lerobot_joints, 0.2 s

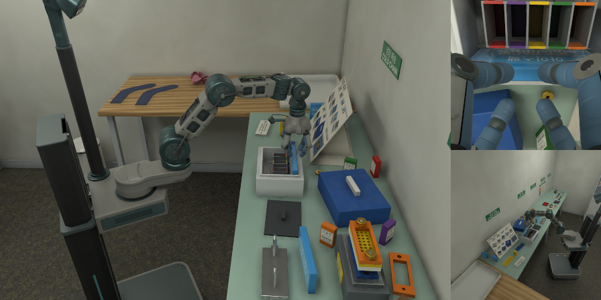R joints 9 4 36 67 0 76 -29, 686 -126 1003, 1 0 -100, 96 28 1, 42, tips 0 -30 157, 31 0 157, 0 31 157, -31 0 157. Torso joints 593. Base. Camera -34 -1209 1789, 31 80 -52, 92 -39 -5
{"j1.pos": 8.7, "j2.pos": 3.7, "j3.pos": 36.1, "j4.pos": 67.0, "j5.pos": -0.3, "j6.pos": 76.5, "j7.pos": -28.7, "grip.pos": 26, "thumb_x.pos": 0.0, "thumb_y.pos": -30.3, "thumb_z.pos": 156.8, "index_x.pos": 30.7, "index_y.pos": 0.0, "index_z.pos": 157.0, "middle_x.pos": 0.0, "middle_y.pos": 30.8, "middle_z.pos": 157.0, "ring_x.pos": -30.9, "ring_y.pos": 0.0, "ring_z.pos": 156.8, "t1.pos": 592.7, "forward.pos": 0.0, "left.pos": 0.0, "turn_left.pos": 0.0}

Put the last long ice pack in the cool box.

{"j1.pos": 12.1, "j2.pos": 4.6, "j3.pos": 33.6, "j4.pos": 70.0, "j5.pos": 0.3, "j6.pos": 76.4, "j7.pos": -35.4, "grip.pos": 27, "thumb_x.pos": 0.0, "thumb_y.pos": -31.4, "thumb_z.pos": 157.8, "index_x.pos": 31.4, "index_y.pos": 0.0, "index_z.pos": 156.9, "middle_x.pos": 0.0, "middle_y.pos": 31.3, "middle_z.pos": 156.8, "ring_x.pos": -31.9, "ring_y.pos": 0.0, "ring_z.pos": 157.8, "t1.pos": 592.7, "forward.pos": 0.1, "left.pos": 0.0, "turn_left.pos": 0.0}
